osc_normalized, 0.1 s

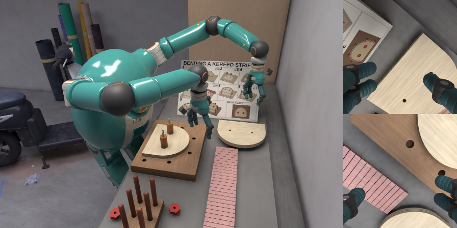R 457 -6 171, 3 7 -100, -90 44 0, 81, tips 0 -50 145, 12 49 146, -12 48 146. L 556 317 175, 1 3 -100, 82 -57 -1, 54, tips 0 36 145, 12 -35 147, -12 -35 146. Base. Camera 827 -697 739, -50 68 -53, 82 56 -6

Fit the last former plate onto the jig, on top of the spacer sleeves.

[0.020, 0.120, -0.073, 0.015, -0.005, 0.000, -0.30, 0.000, 0.000, 0.000, 0.000, 0.000, 0.000, 0.000, 0.000, 0.000, 0.088, 0.004, -0.106, 0.005, -0.003, 0.000, 0.14, 0.000, 0.000, 0.000, 0.000, 0.000, 0.000, 0.000, 0.000, 0.000, 0.000, 0.000, 0.000]
